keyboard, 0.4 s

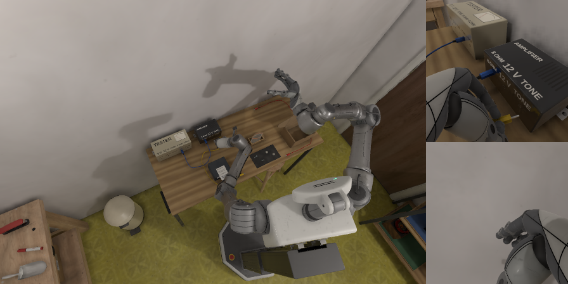R 295 786 671, -90 -12 42, 41 5 91, 104, tips 9 -10 133, 25 112 135, 7 113 135, -11 113 131. L 108 1482 730, 3 84 54, 97 -16 20, 0, tips 18 -40 122, 19 -60 122, 7 -49 68, -11 -47 60. Base. Camera 1521, 3 90 43, 100 -4 0

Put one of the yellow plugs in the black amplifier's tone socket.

L> a4 f3 s1 k2 q11 l3 thumb -1 8 5 index -2 -7 6
